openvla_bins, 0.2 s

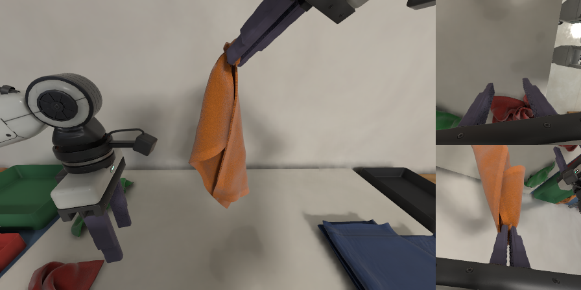R 33 -149 289, -51 22 83, -85 -1 -52, 5. L -189 175 334, 0 90 44, 23 42 -88, 61. Base. Head 0 26. Camera 1316, 0 -90 -44

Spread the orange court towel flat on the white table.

121 140 115 108 131 145 12 122 127 129 128 135 131 121 128 128 128 128 128
